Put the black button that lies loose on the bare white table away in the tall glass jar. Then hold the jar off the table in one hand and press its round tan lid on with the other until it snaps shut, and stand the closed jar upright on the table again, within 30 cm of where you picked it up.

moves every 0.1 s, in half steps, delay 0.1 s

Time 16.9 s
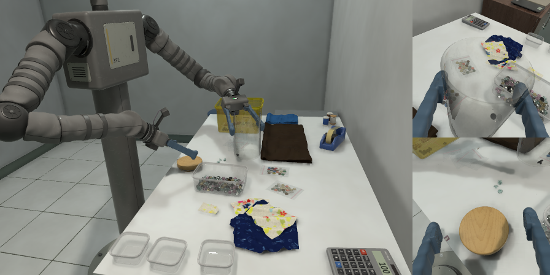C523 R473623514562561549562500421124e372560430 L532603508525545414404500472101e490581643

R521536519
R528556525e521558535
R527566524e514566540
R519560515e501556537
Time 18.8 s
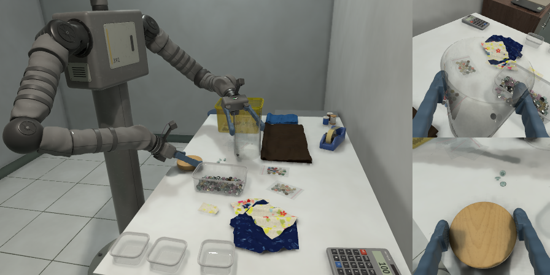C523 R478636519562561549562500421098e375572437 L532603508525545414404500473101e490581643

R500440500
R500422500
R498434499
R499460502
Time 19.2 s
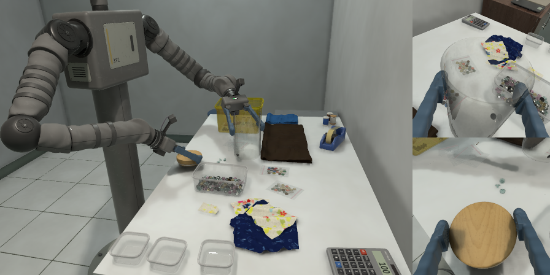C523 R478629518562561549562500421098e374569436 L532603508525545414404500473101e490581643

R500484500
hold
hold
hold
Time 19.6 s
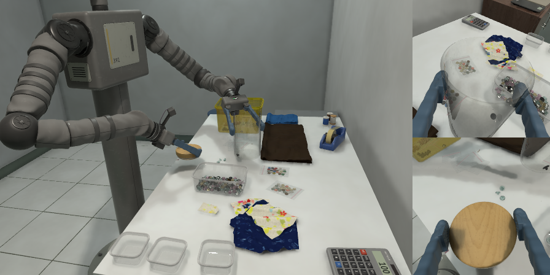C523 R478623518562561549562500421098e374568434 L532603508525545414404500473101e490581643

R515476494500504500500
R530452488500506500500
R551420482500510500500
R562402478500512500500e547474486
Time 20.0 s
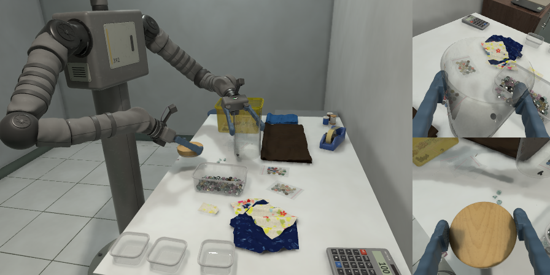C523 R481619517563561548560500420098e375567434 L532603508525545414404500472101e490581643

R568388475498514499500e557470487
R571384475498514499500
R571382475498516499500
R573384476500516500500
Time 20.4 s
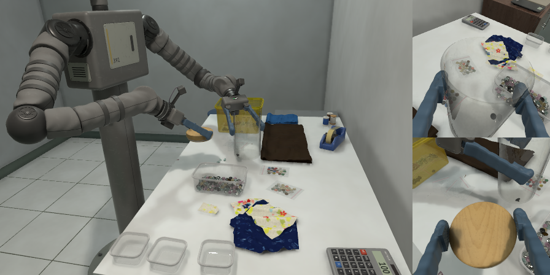C523 R493600513567561542553500415098e386562431 L532603508525545414404500472101e490581643

R576386476500516500500
R583394480500514500500
R595414487500514497500
R607442498500512497500
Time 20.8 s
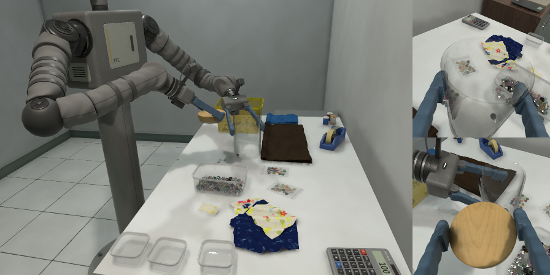C523 R504584509570561537547500412098e395558431 L532603508525545414404500472101e490581643

R611470509500510497500e601494535
R611488515498508499500
R598500515
R584506514500504500500
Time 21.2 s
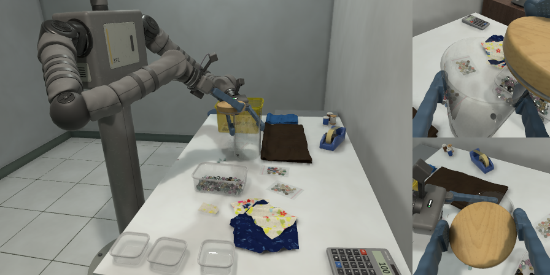C523 R522579510572561533542499409098e410556435 L532603508525545414404500472101e490581643

R564508510
R547508509
R528506507
hold
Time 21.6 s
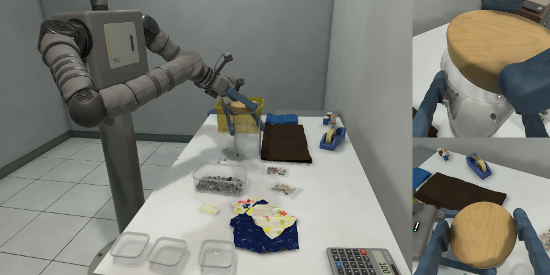C523 R532580511572561532541499409098e420557441 L532603508525545414404500472101e490581643

R504500501
hold
hold
R501506498
R503512500
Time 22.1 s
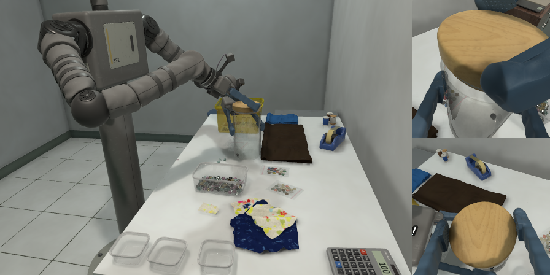C523 R534580512573561532541499409098e421557441 L532603508525545414404500473101e490581643

R503518500
R502520501
R500520500
R500524500
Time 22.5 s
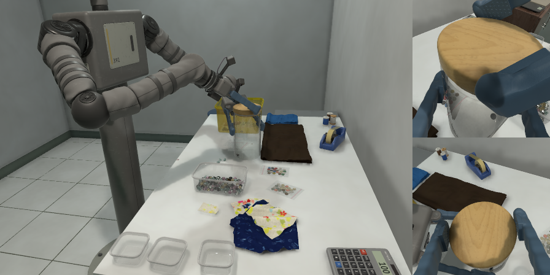C523 R534583512573561532541499409098e421558442 L532603508525545414404500473101e490581643

R500536500
R500550500
R498560499 L498496499500500500500
R498568499
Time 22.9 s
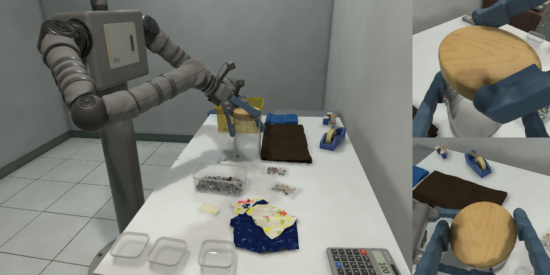C523 R534587512573560533541500409098e420561443 L533605508525546415404500472101e490581643

R498562499
hold
hold
hold
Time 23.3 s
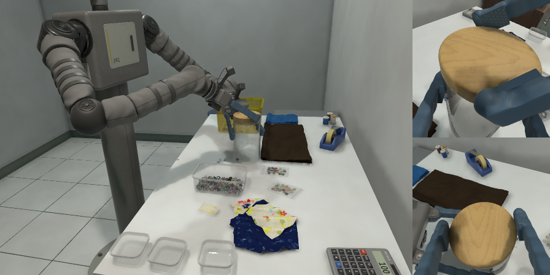C523 R534590512573559533541500409098e418563443 L532608508524547415404499472101e490582643

hold
R498504496
R498474496
R500466497
R500476500
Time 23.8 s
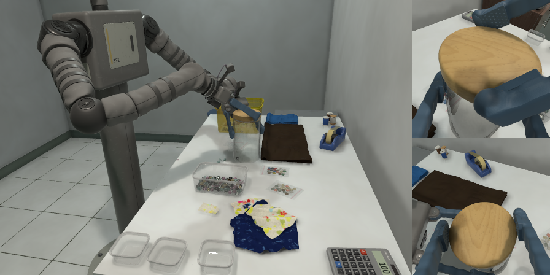C523 R534587512573560532541499409098e419562443 L532605508524546414404499472101e490581643

hold
R500498500
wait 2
R500500500
hold
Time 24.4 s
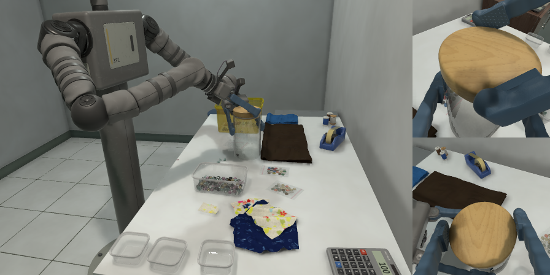C523 R534585512573561532541499409098e420560443 L532603508524545414404499473101e491581643

hold
R500502500499500502515
R500502500499500502522
R500504500
R500502500
hold
R496498499
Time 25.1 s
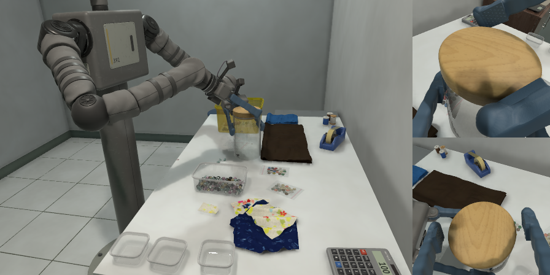C523 R534585512573561532541499409120e420560443 L532603508525545414404500472101e491581643

R481484492
R461470481
R432456466
R414454460
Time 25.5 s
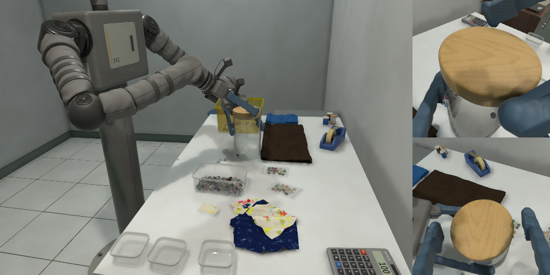C523 R530583510573561531541498409120e418559441 L532603508525545414404500472101e491581643

R429464466 Le513484506
R458480482 Le527468511
Le537454514
R494498498 L500498500e538450513
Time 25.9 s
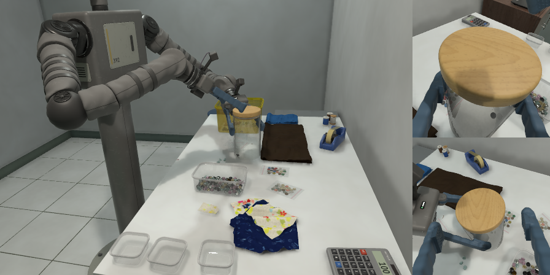C523 R520577505573561531541499409120e409555434 L532603508525545414404500472101e492579643

R468492485 L493484489500502500500e536458500
R432484466 L487466474500504500500
R399482447 L474448449500506500500
R385486436501502498500 L465438426500508500500
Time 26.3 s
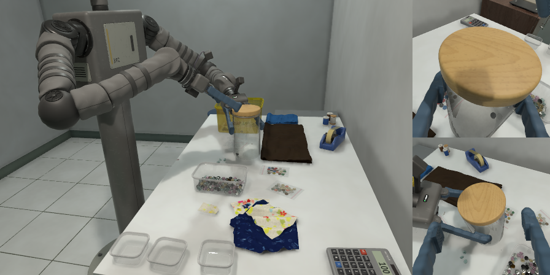C523 R512575501573561531541498409120e400553430 L531599504523545414403500474101e499572642

R383498429503504500500 L455448400500510500500
R385510426501506498500e344446462 L447466383500512500500
R386518424501506498500 L442484371500514500500
R388524423501506498500 L439492369500514500500e509500377
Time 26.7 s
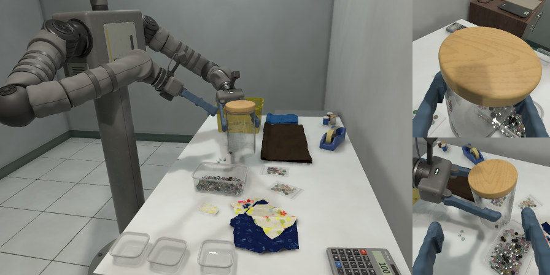C523 R495575491574560530538499408120e382549425 L524593490519545413402500479101e501572632

R389526421503506497500 L437496367500514500500
R389528421503506497500 L437496365500514500500e503484374
R390526420503508497500 L437498365500514500500e497478372
R391526422 L438498366500514500500
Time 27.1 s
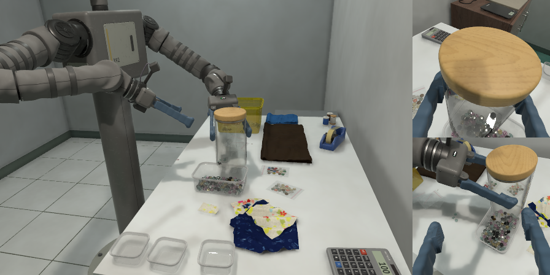C523 R477580479576558528535499406120e356534423 L513593468512545412401500487101e502571612

R403524430501506498500 L439504369500514500500
R418520442501504498500 L439512372502514501500
R446512462501504498500 L444528378500512500500
L448544386501510498500
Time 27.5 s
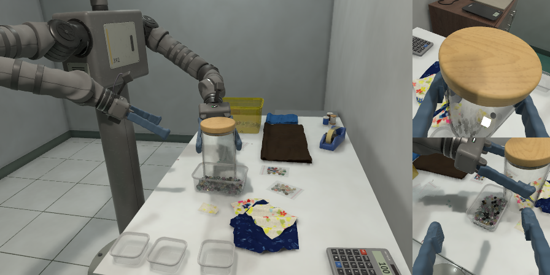C523 R461583468578557525531499405120e339513428 L503594447504546411400499495101e499568591

R489502494 L450558393500508500500
L453566398500506500500
L457570409500506500500
L465570423
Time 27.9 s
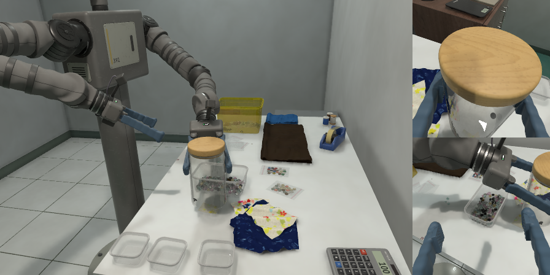C523 R459584467578557525531500405120e337508429 L495603429500546411400500500101e489566572

L476564447
L488554470
L497542488
L501530496500500500500
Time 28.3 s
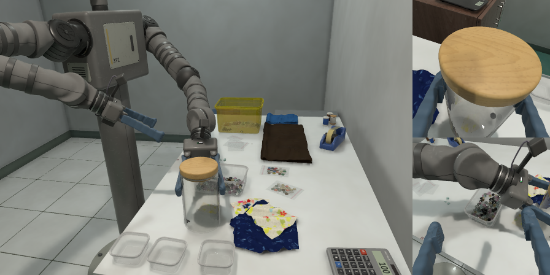C523 R459584467578557525531500405120e337509429 L490614421499546411400500502101e477564559

L501516498
L500508500
hold
hold
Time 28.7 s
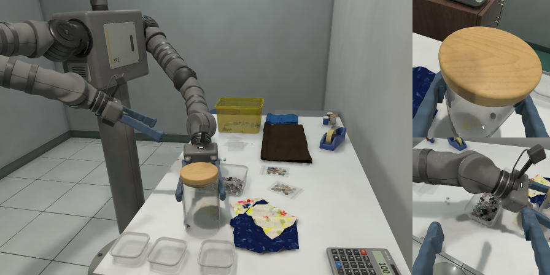C523 R459584467578557525531500405120e337509429 L490616420498546411400500502101e475565557

L502504501500500500523
hold
hold
hold
hold
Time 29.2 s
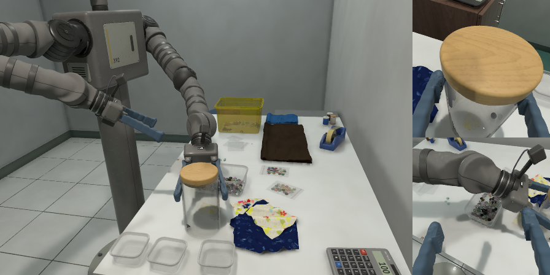C523 R459584467578557525531500405120e337509429 L491616420498546411400500502123e475564557

hold
L499500502
L501492518500502500500
L500486541500504500500
L500476570500508500500
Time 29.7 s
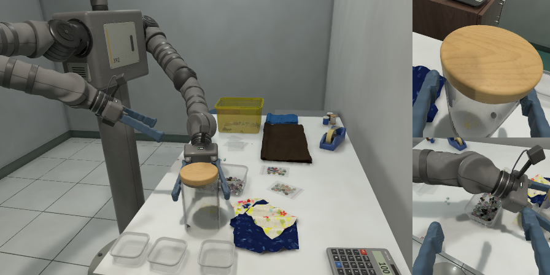C523 R459584467578557525531500405120e337509429 L490616421498546411400500502124e475565558

L497470593500512500500
L496464607500518500500
L495462611502522501500
L495464602502522501500e574484603
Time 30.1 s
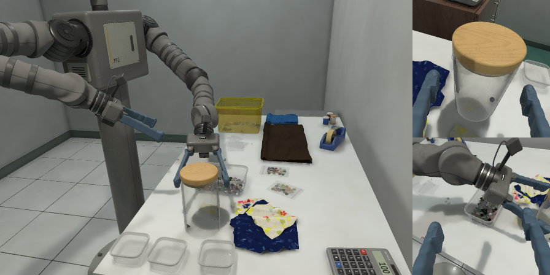C523 R459584467578557525531500405120e337508429 L491612433494546411400500507124e488568573

L494470585500520500500e557480582
L493480556499516502500
L496490530
hold
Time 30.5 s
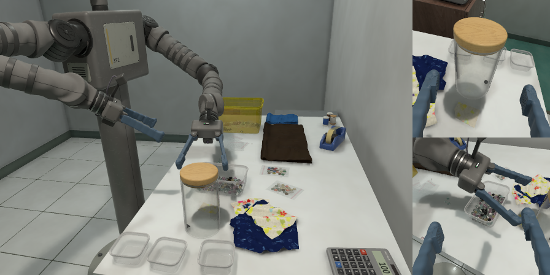C523 R459584467578557525531500405120e337508429 L491607448485546413401500517124e498566588

hold
hold
hold
hold
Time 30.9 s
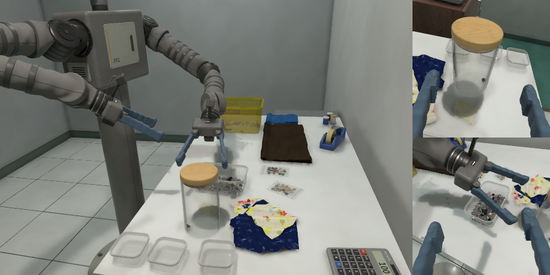C523 R459584467578557525531500405120e337509429 L490606449483546413402500519124e499566589

hold
hold
hold
hold
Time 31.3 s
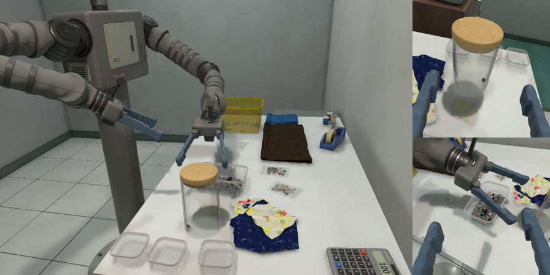C523 R459584467578557525531500405120e337509429 L491606449482546413402500520124e499566589

hold
hold
hold
hold
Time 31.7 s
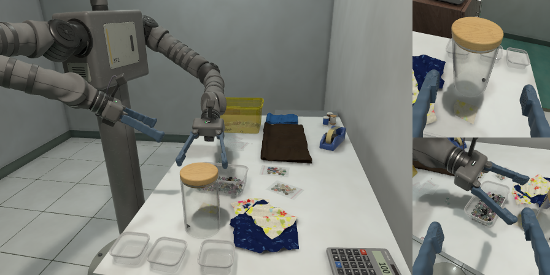C523 R459584467578557525531500405120e337509429 L490606449482546413402500520124e499566589

done
